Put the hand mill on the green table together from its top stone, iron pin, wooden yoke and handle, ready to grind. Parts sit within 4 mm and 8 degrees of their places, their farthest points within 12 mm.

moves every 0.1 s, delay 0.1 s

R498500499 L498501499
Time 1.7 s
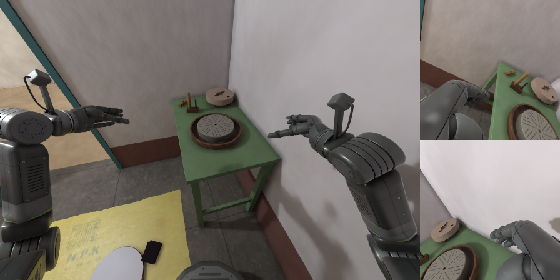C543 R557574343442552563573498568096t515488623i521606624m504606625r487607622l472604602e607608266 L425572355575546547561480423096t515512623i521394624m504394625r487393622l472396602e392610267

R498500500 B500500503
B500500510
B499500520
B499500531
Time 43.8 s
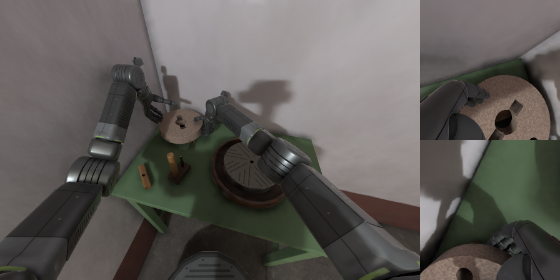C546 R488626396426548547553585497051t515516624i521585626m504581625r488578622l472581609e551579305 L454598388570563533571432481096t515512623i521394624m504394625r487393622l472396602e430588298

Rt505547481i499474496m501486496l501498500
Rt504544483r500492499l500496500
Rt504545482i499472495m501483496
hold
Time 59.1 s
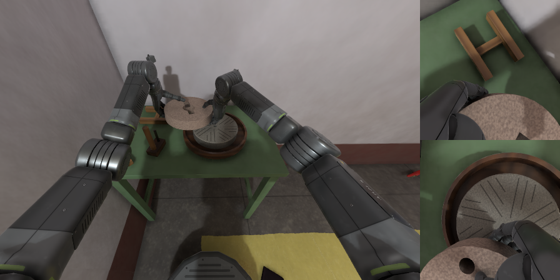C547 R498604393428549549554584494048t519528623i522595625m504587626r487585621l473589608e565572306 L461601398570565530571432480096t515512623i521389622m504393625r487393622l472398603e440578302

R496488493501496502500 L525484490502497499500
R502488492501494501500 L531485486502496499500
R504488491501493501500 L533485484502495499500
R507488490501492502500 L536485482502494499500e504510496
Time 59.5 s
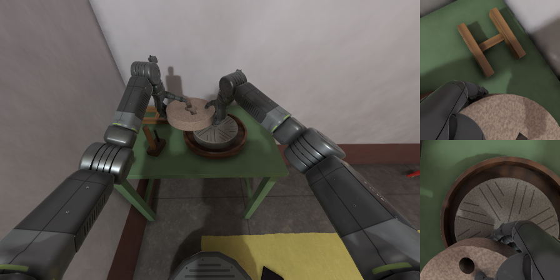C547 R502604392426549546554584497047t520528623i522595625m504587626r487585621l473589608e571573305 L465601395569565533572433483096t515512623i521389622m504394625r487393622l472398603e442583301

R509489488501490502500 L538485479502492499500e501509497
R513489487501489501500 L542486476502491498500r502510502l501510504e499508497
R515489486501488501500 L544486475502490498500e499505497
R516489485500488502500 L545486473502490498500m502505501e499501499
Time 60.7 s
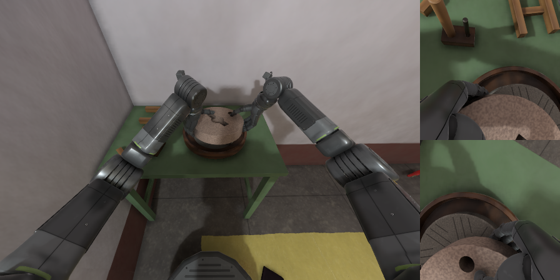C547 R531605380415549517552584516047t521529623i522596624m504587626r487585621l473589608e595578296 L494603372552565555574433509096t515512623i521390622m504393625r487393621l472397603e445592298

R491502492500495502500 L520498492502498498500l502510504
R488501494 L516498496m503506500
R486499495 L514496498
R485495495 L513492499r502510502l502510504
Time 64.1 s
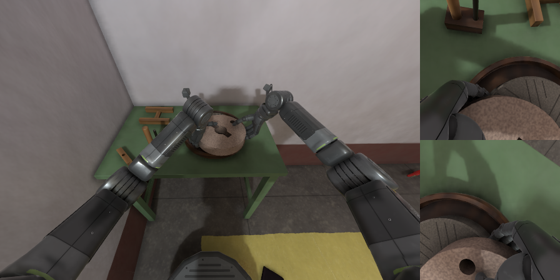C546 R533616380413547514549585518047t518527623i522592625m504585626r487584622l472589608e596584295 L496615370551564557573433511096t515512623i521394624m504397626r488396623l472399604e444600294

R496500500t501504499i500498500m500499500r501500500l500499500 L500497497m502503500r501504501l502509503
R497500500t501501500i500503500m500502500r500502500l500502500 L500496498m501500500r500502500l502508503
R498500500t501501500i500504500m500503500r500503500l501503500 L501496498i498511502m501499500
R500500500t501500500i500503500m501503500r500503500l501503500 L500495498i498511502m500497500r499495498l503505502
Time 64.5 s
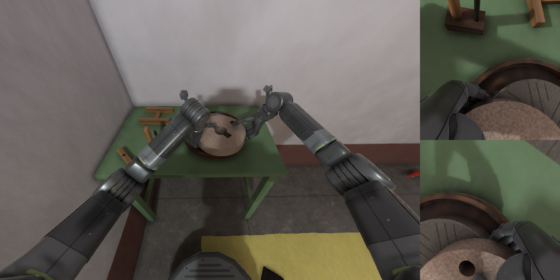C546 R533617380413547513549585519050t518525623i522594625m503586626r487585622l472591608e595584296 L494616370551563558573432510096t515512623i519400625m506399626r489401624l472405606e442600294

R502500500500500499500t500499500i500503500m501503500r500503500l501502500 L500496498m499497500r499493498
R505500501t500497500i500504500m501505500r500504500l500503499 L500496497i499510502m498496499l503504501
R513498501502501499500t498486501i500502500l501499501 L499495496501501500500i500508502l502502500
R519495499504502498500t497481501l500499501 L498493494503502499500m499497500
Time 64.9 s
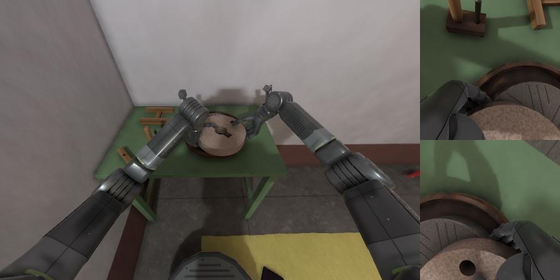C546 R534617381413548513550585519057t518522623i522598625m504591626r487589622l472594607e596584296 L494615370552563558573432510096t515512623i519405627m505396625r488394622l475409607e441600294

R518492490509505495500i499499501r500501500l500498501 L497491489505504497500i501503500r500499500l500493498
R511492482514507493500t498490500i499500500m500501499r500502500e527502483 L496490486508506496500i501500500m500499500l497488496
R504492477516508492500i499499500m500500499r500501500 L496490485509507496500i501497499l497488496
R500492476516508492500t499497500r500502500l500502499 L496491486509508496500i501495499l497493497
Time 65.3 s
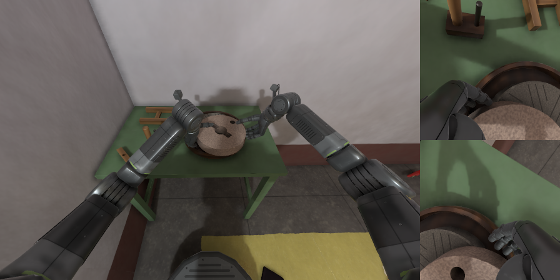C546 R540614377419552527558577526076t516504624i521598625m504592626r487591622l473592608e607584288 L492611366558556559570429499096t515512623i520407627m504393625r488393622l474400605e434604291

R498493476516508492500i500498500 L496491488509509496500i501490498
R497493476515510492500t500498500i500497500 L496492492508510496500i501490498
R495492477511513494500i500496500 L496492499506513497500
R494493478507516496500i500496500 L496492506504516498500i500497499e474496494
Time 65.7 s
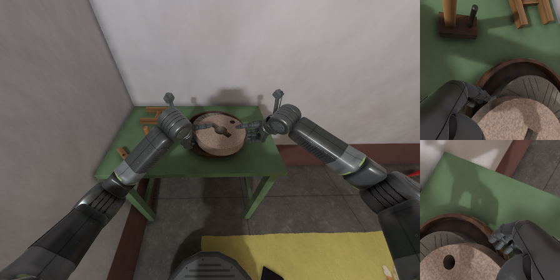C546 R539611369430553548570563533077t515502624i521595625m504592625r487592622l473591608e612587283 L490607362568546557565426482096t515512623i521396625m504393625r488393622l472396602e426607286

R492494480504518499500e479517508 L496495513503518499500e477491498
R492497481502519500500e469527509 L496497517501519499500
R491499482500520500500e460532510 L497498519500520499500
R491501483500520500500e455531511 L498499518500520500500
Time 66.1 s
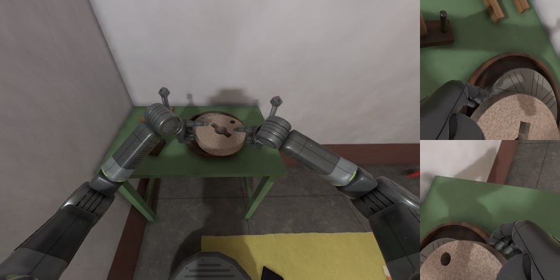C546 R537609361446551567578560517076t515502624i521592625m504592625r487592622l473591608e604596284 L489605367582543538556426464096t515512623i521395624m504393625r488393622l472396602e421602288

R489501485500519501500e451529510 L500499517500519500500
R489501487500517501500e449528507 L501499515500517500500
R491500491500513500500e455521505 L502499511501513500500
R494501493500509500500e465514504 L503499507501508500500
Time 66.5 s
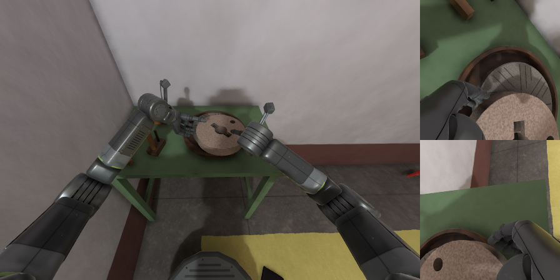C546 R533609356465551578580560497076t515502624i521592625m504592625r487592622l473591608e588607285 L489605373589543516545425451096t515512623i521395624m504393625r488393622l472396602e422597291

R498500496500505500500e478506504 L502500503
L502500501500501501500
L501500499
L501500498500500500500
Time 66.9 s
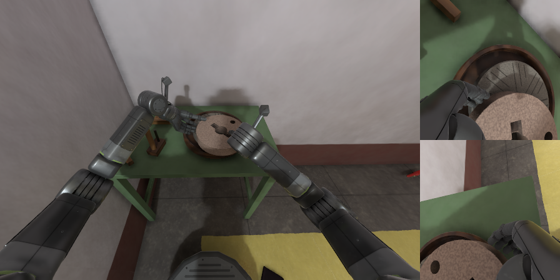C546 R532609355470551580580560492076t515502624i521592625m504592625r487592622l473591608e585609285 L489605375590543512542426448096t515512623i521395624m504393625r488393622l472396602e423596292

hold
L501500499
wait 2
R502501500
hold
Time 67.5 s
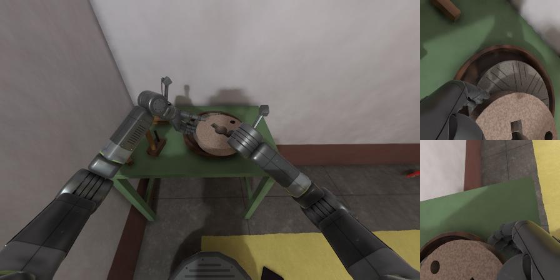C546 R532609355470551580580560492076t515502624i521592625m504592625r487592622l473591608e585609285 L489605374590543512542426448096t515512623i521395624m504393625r488393622l472396602e423596292

hold
R496501504e482502505 L508501498
R490501509e473505505 L515502497
R487499514500497500500e470505506 L519501496500497501500
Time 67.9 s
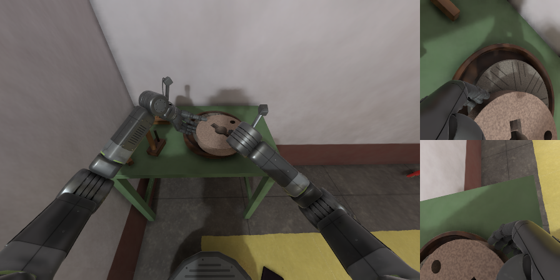C546 R531609357470552580580560491077t515502624i521592625m505595625r487593622l473591608e581610285 L492605374590543512542426448096t515512623i521394624m504392625r488393622l472396602e424597293

R488497518500493501500e475502506 L518499497500494501500
R492497526501487502500i500497501m500493501r501498500e483501504 L516498498499489499500m500504501
R495497532502481502500m500489502r502495501e492499503 L511498500499485498500m500508502r500505501
R496498536504478503500i500490502m500485502r503491502 L509499501500483497500i500506502m499510503r500507502
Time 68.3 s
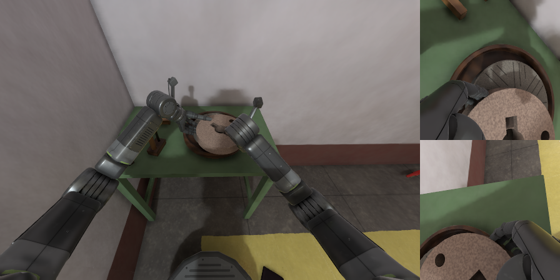C546 R530608364461555574582558499086t515501624i521601624m504603624r486600620l473591608e577611287 L493605375585546527553427456096t515512623i521390622m504386623r488387620l472396602e426597294

R495499536504478504500i500487503m500482502r503489502 L509499501500483497500m500512504r500509502
R493499535504477504500i501485503m501480502r503488502 L510499501501483496500i501507503m500513504r500509503
R491499534504476504500i501485503m501479502r503487502 L512499502501483496500i501507503m500514504r500510503
R489498533504476505500i501485502m502478501r503487501 L513499502501483496500i501508503m500515503r500510503
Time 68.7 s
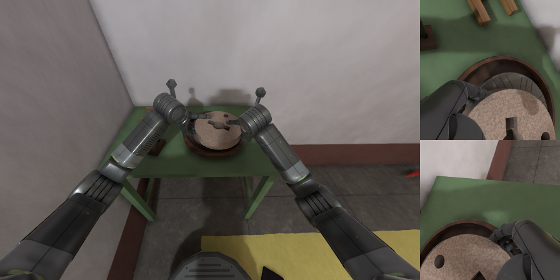C546 R531608376443556561579558520082t515501624i521598625m503600625r486597621l473591608e582607288 L492605377574546549563428472096t515512623i521391623m504387624r487389620l472396602e429599293

R487498533503477505500i501485501m501478500r503488501 L514499503501483496500m500517503
R485497531503478505500i501485501m501478500r503488501 L515499504501484496500i500509503m500518503r500511503
R484497528504479505500i501486501m501478500 L516498504502486495500m499519503r500512503e513502502
R483496522504482505500i501487501m501478499 L517498503502489495500i499509503m499520503e510501501
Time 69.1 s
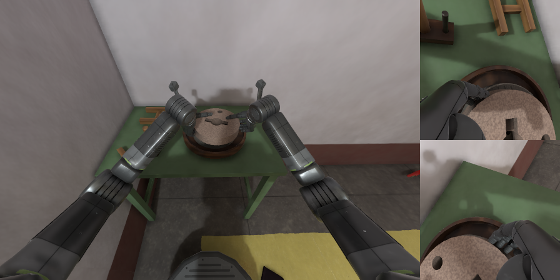C546 R531609386430556544571558539078t515501624i521593625m503596625r488592622l473591608e583601292 L492605378559547566569429489096t515512623i522392623m505388624r488390620l472396602e435599294

R482495516503486505500i501487501 L516498503502493495500i499510503m499521503r500513504
R482495508m502478499 Lm499521504r500513504
R483495503503494505500m502478498 L514497501503501495500i499510503m499522504r500514504
Rr501493500 Lm499522503
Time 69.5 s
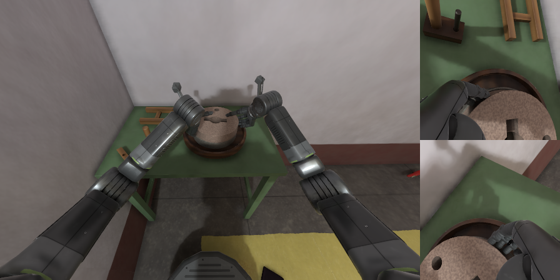C546 R530609390426556538567558546077t515501624i521592626m504595626r489591622l473592608e582598294 L492605378552547571570429496096t515512623i522394624m505390625r488392621l472396602e438599295

Rm501477498 L515497501i499509503m499523503
hold
Rm500476497r500494500 Lm498524503r499513503
Li498509503m498524502
R483494499501493505500i499488500m500475497r499494500 L516496499503499495500m498524502
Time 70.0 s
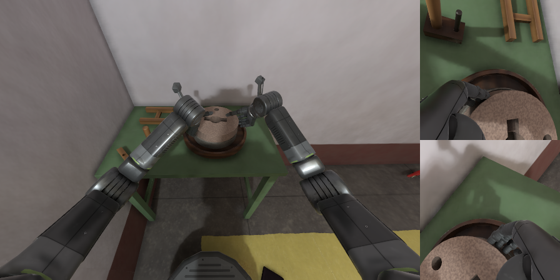C546 R531609391426555538567558547077t515501624i522592626m505595626r489592622l473592608e583599293 L492605378552547571570429496096t515512623i522395624m504391625r487393622l472396602e438599294

R482494504501486505500 L519496496503493495500m499525502
R482494506501485505500m500474496r499495500 L520496495503492494500i499508502
L519496497502496494500i499507502m498525502r500512503
Rr500497500 Lm497526501
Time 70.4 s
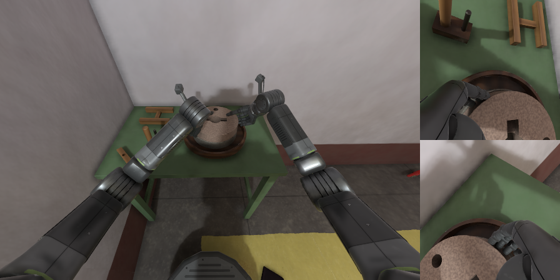C546 R530609393422555529561558553076t515501624i520591625m503594625r487590622l473592608e582596295 L492605377544547577571429503096t515512623i521395625m506391625r488393622l472396602e442599295

Ri501489501m501474496
Ri501489501r501498500 L515497500m497527501
Rm501473496 Li499506502
Lr500511502
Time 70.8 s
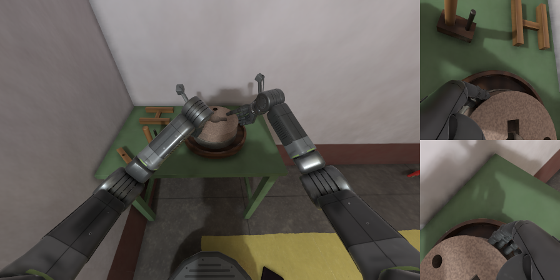C546 R530609393422555529561558554077t515501624i521593625m504595625r488591621l473592608e582596295 L493605377543547577571429504096t515512623i521396625m505392625r487394622l472396602e442599295

Rm501472496r500498501 Lm497527501r500510502
R482495496501496505500m501471496 Li499505501
R482495496501494505500m501470496 L515495500503501494500i499504501m497527501
R481495496500493505500r500498500 L515494499503499494500r500509502
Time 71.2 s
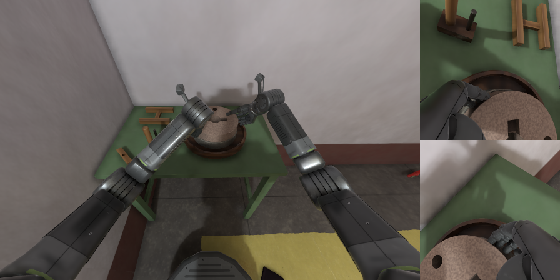C546 R530609393422555529561558555078t515501624i521593625m504595625r488592622l473592608e582596295 L493605377543547577571429504096t515512623i521396625m504392625r487395622l472396602e443599295

Rm500469495 Lm497528501
R481495496 Li500503501r500508502
Rm500468495 L515495500i500502501r501508502
Ri500487501
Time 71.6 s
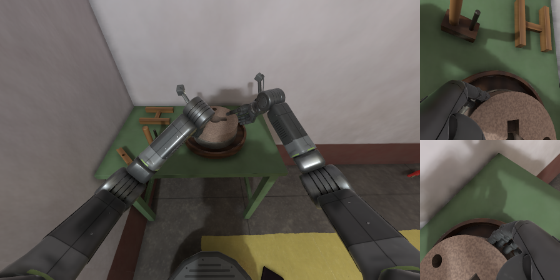C546 R530609393421555527560558556078t515501624i521593625m504595625r488592622l473592608e582595295 L493605376541547578570429506096t515512623i521396625m504392625r487394622l472396602e443600294

Rr499499500 Li500502501r501508502
Li500502501m498529501r501507502
Ri499487501
R482496495 L514496502m498530501
R483498495m500467494 L513499502503502495500r501507501
R486498495500497504500 L511500502502502496500i501502501
R491498496500498503500i500486500 L508500501502502497500m498531501
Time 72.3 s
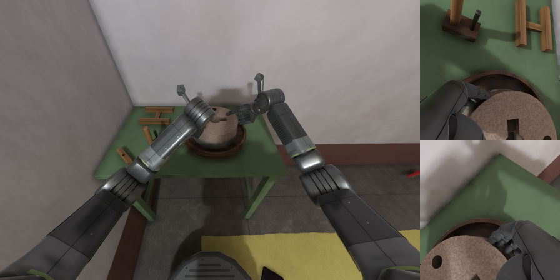C546 R530609394421555527559557556077t515501624i521593626m504595625r487592621l473592608e582595295 L493605376540548578570429507096t515512623i521395624m504393625r487395622l472396602e444600295

R496498497499499502500 L505500501501501498500r501505501
R499497498499499501500r500501500e497494505 L503499500501501499500i500499500
R502496500i499492500 L501497497i500498499m499526500r501501500
R504495503500497504500i499497500m500478495 L499496493503502495500i500497499m500523499r501499500
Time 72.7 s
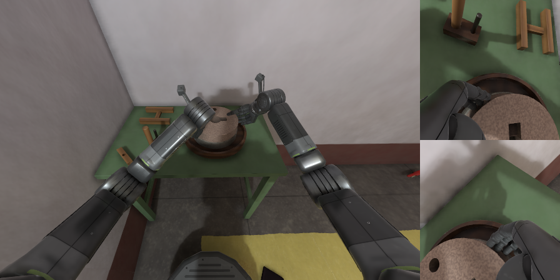C546 R532609394422557527561556556067t515501624i521583626m504584624r487592622l473593608e583594296 L492606375539550577572431508096t515512623i521397625m502399627r488400623l472396602e443599294

R506488504500496506500i500501500m500483496 L497489490504502493500m500520499r500495499e480506493
R507475504500497506500i500509500m500489498 L497477490503502494500m500514499r499494499
R507464503501498504500i501510500m500495499 L497466493502502496500m500509500
R507461502i500509500m500514503 L497461495m500495500
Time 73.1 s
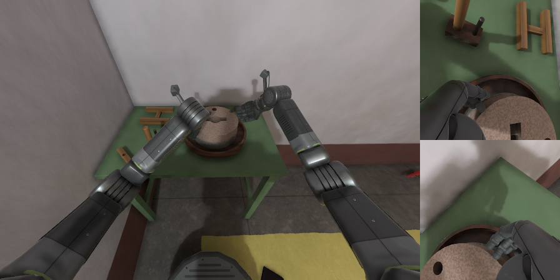C546 R534602396418552524555560558060t515501624i521586626m504568621r487592622l473593608e584590298 L490599372544545578568427504092t515512623i522394624m502417626r488395622l472396602e439599295

R507463501m500522504 L497462497501500499500m501482501e493484509
R505467501m500521503 L498467497m502480500
R504474500 L498475498m502484499
R502482499 L500482498
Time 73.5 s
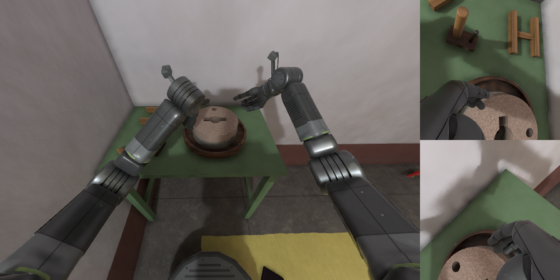C546 R536588397418552524555560558074t515501624i521592626m504590625r487592622l473593608e584582301 L489585371545543578567426503096t515512623i522394624m503400627r487394622l472396602e440592299

R502489499 L500488499m500496499
R502495499
L501499499
hold
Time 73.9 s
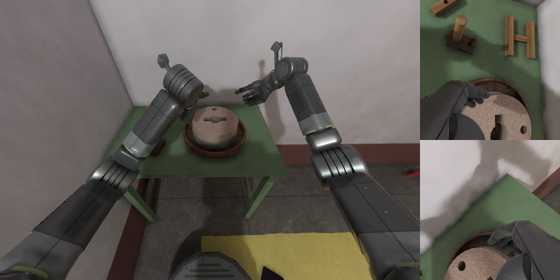C546 R537584397418552524555560559076t515501624i521592626m504592625r487592622l473593608e584581302 L488581371545543578567426503096t515512623i522394624m504394626r487394622l472396602e440591299

hold
Le498507496
Le510515493
Le521521490
Le527522489
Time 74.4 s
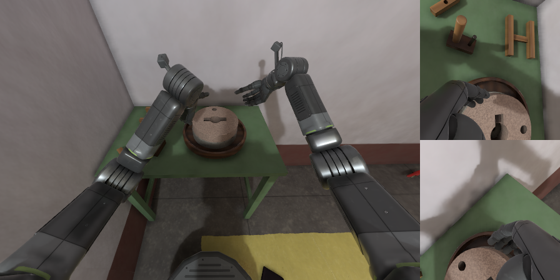C546 R537584397418552524555560559076t515501624i521592626m504592625r487592622l473593608e584581302 L488581371545543578567426503096t515512623i522394624m504394626r487394622l472396602e447595298

Le528519488
Le530517487
Le523512489
hold
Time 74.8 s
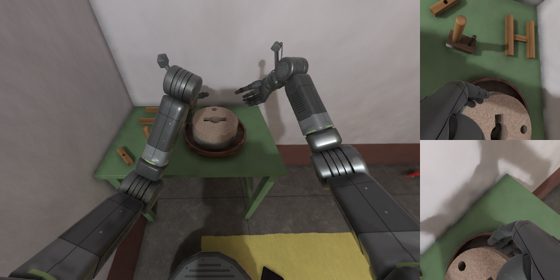C546 R537584397418551524555560559076t515501624i521592626m504592625r487592622l473593608e584581302 L488581371545544578567426503096t515512623i522394624m504394626r487394622l472396602e460601293

hold
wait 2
Lr500503500
Li501500500m501500500r500524499l501512505
Li502500500m502500500r501558480l504543504
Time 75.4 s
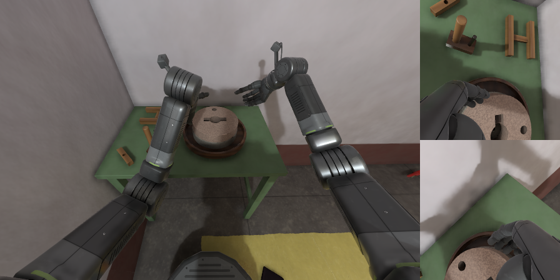C546 R536584397418552524555560559076t515501624i521592626m504592625r487592622l473593608e584581302 L488581371545543578567426503096t515512623i522394624m504394626r487396622l472396603e460601293

Lr502560455l507563481
Lr503538448l506550455
Lm501500500r502511464l503523457
Ll500501476
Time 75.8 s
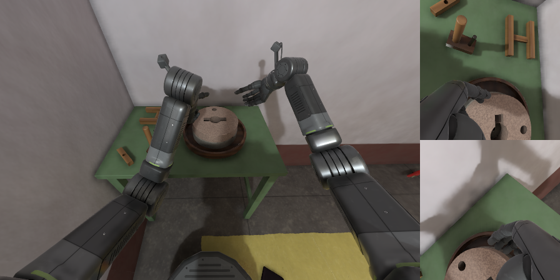C546 R537584397418552524555560559076t515501624i521592626m504592625r487592622l473593608e584581302 L488581371545543578567426503096t515512623i523396625m506394626r490460575l479462575e460601293

Lr500500495l500499492
L500501498500500501500t500497501i500504501m500504500r500500498l501500496
L494502496501499504500t500491502i500509501m500509500e483504500
L487504492503498507500t500489501i500511500m500511500e472507499
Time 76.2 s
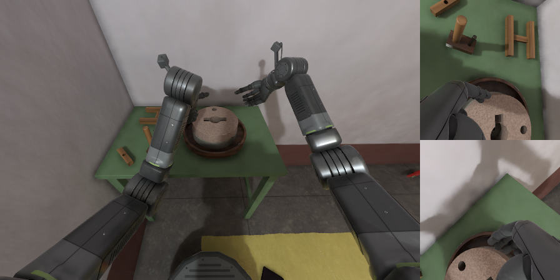C546 R537584397418552524555560559076t515501624i521592626m504592625r487592622l473593608e584581302 L488581371544544578568426503096t515511623i523399626m506396626r490460566l479461560e459601293

L478506489505497511500t500488501m500511500e466511496
L473508486507496514500t500490500i501507499m500512500e465515491
R501500499 L469508484507496516500t500490500i501510500m500512500e463516488
L468508483507496517500t500490500i500512500m500512500e464517485
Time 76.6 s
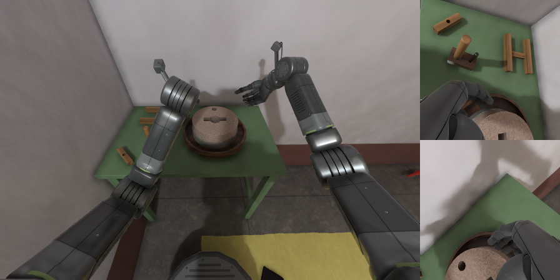C546 R537584397418552524555560559076t515501624i521592626m504592625r487592622l473593608e584581302 L478583366533544584579439501071t515497625i524410625m506411626r490460566l479461560e447606291

L467509483508495518500t500490500i500512500m500512500e465518481
L467510483508495518500t500491500i500505500m500505500e462517479
L467510484508495517500t500497500i500501500e464516476
L467510484508495517500t500494499i500505499m500504499r500500499l500499499e470520471
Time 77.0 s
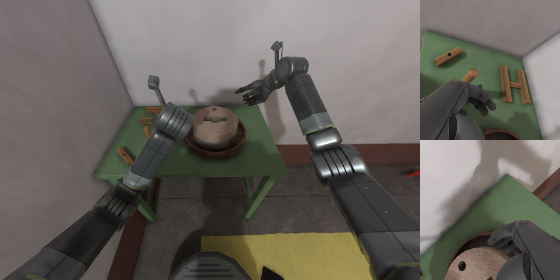C546 R537584397418551524555560559076t515501624i521592626m504592625r487592622l473593608e584581302 L463587360517540590592460501048t515485625i524423626m506422626r490460566l479461560e434612284

L467510484508495518500t500499500i500502500m500503500r500499500e476524465
L468511484508496518500t500497500i500502500m500502500e478525461
L469514484508496517500t500499500i500499500r500500501e479524457
L470518485507495515500l500500501e482523454
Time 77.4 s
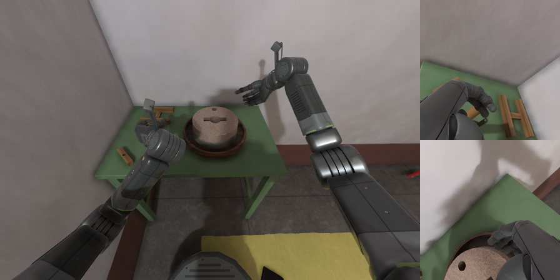C546 R537584397418551524555560559076t515501624i521592626m504592625r487592622l473593608e584581302 L448591354502532595599484503043t515482625i524425625m506425625r490459566l479460559e427622270

L475523488506496513500e483518456
L483525491504497509500e482511464
L492523495503498505500e485505476
L498516498
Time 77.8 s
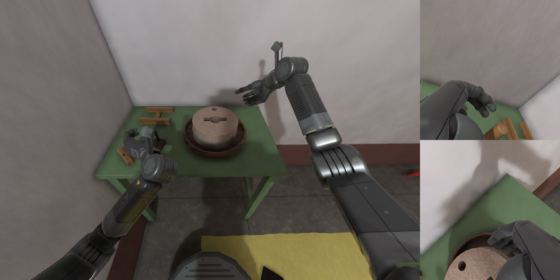C546 R537584397418551524555560559076t515501624i521592626m504592625r487592622l473593608e584581302 L438599350493525596600499508042t515481624i524424625m506425625r490460566l479460560e423627256

L501509499
hold
hold
hold
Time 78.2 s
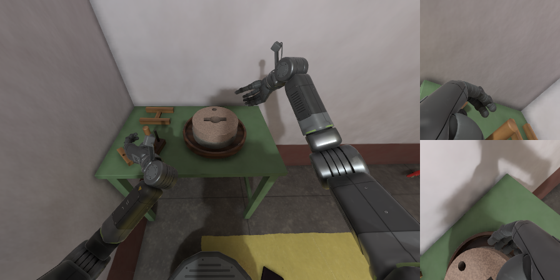C546 R537584397418551524555560559076t515501624i521592626m504592625r487592622l473593608e584581302 L438603349492524597600500508042t515482624i524424625m506425625r490460566l479460560e422627255

L500502506
L499505513
L499507519
L499507520t500497500i500502500m500503500
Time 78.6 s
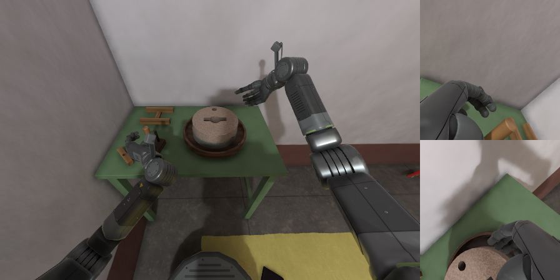C546 R537584397418552524555560559076t515501624i521592626m504592625r487592622l473593608e584581302 L437604354492524597600500508042t515482624i524424625m506425625r490460566l479460560e423627257

L500506517t500495500i500504500m500505500
L500504512
L501503506t500499500i500500501m500501500e493497502
Lt500495499i500502500m500503499r500500499l500500499
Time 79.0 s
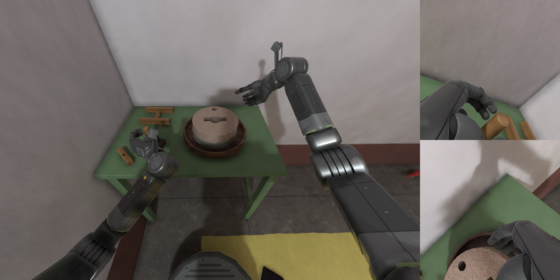C546 R537584397418552524555560559076t515501624i521592626m504592625r487592622l473593608e584581302 L437606360492524597600500508034t515477624i524428625m506429625r490460566l479460560e424626260

Lt500499500m500501500
Lt500497500m500502500
Lt500494499i499504499m500504499r500500498l501500498
L501500499t500497500i500504500m500504500r500500501l501500501
Lt499497500m500504500r500500501
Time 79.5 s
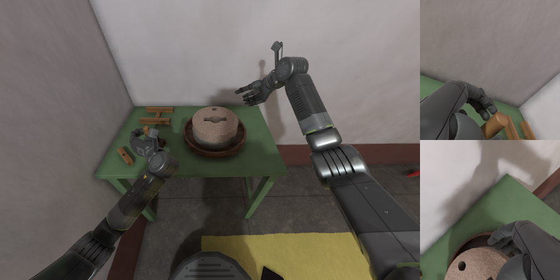C546 R537584397418551524555560559076t515501624i521592626m504592625r487592622l473593608e584581302 L437606360492524597600500508026t516472624i523431625m506433625r490460565l479460558e424626260

Lt499498501i500503501m500503501
Li500504500m500505500
Lt500501500i500504500m500499500
Li500505500m500499500
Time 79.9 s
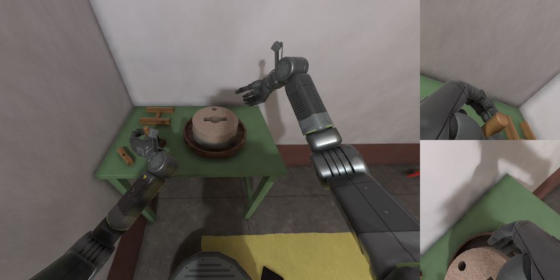C546 R537584397418552524555560559076t515501624i521592626m504592625r487592622l473593608e584581302 L437606360492524597600500508022t515472625i524435625m506435626r490460566l479461560e424626260

Lt500498499i500501500m500501499
Lt501491498i500501499m500505499r500500499l500500499
Lt501485497i499503499m500507498r500500497l500500497
Lt501483496i499506498m500508498
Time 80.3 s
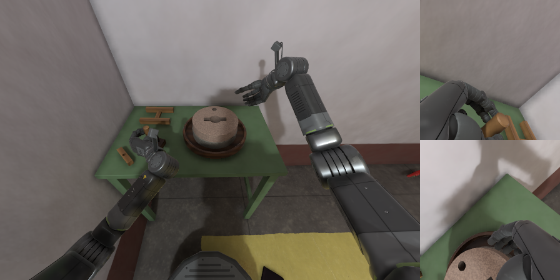C546 R537584397418552524555560559076t515501624i521592626m504592625r487592622l473593608e584581302 L437606360492524597600500508020t515471624i524436625m506436625r490460566l479460559e424626260

Lt501485496i499507498m499508497r500500497
Lr500500497l501500498
Lr500500497l501499498
Lm500508497r500500497l501499498
